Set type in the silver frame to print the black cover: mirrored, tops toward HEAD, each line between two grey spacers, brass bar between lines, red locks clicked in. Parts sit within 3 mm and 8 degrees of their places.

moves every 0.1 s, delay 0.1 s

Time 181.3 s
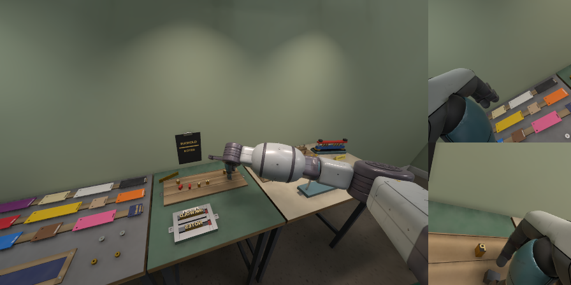C529 R525638408500600504531496595012t521535653i523581655m509554593e620577328 L373529298499600500534500406119t522514652i530370654m506370654e335537188

R499508500
R500506500
hold
hold
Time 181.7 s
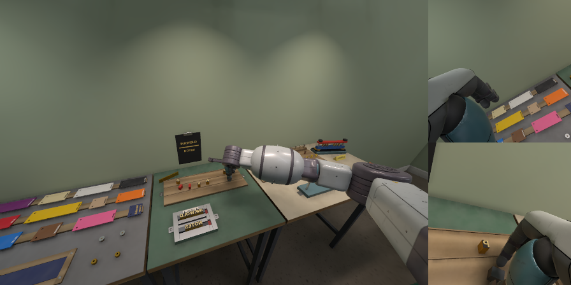C529 R525641408500600504530496595012t521535653i523581655m509554593e619579327 L373529298499600500534500406119t522514652i530370654m506370654e335537188

hold
Rt500504500i500497500
Rt500505500i500495500
Rt500505500
Rt501500500i501495500
Ri501495500
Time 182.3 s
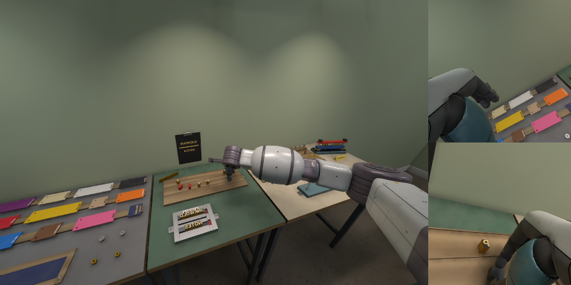C529 R525641408500600504530496595008t521537654i523577655m509554593e620579327 L373529298499600500534500406119t522514652i530370654m506370654e335537188

Ri501495500
Ri500495500
Ri500495500
Rt500504499i500499499
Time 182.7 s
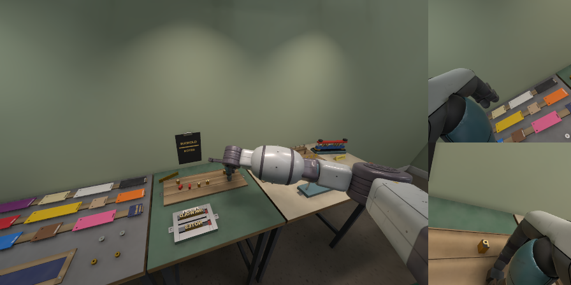C529 R525641408500600504530496595006t521536654i524572655m509554593e620579327 L373529298499600500534500406119t522514652i530370654m506370654e335537188

Rt500505499i500499499m500500498
R500498500m500500497e500496501
R500493500m500500497e501494501
R499486499m500500497e501492502
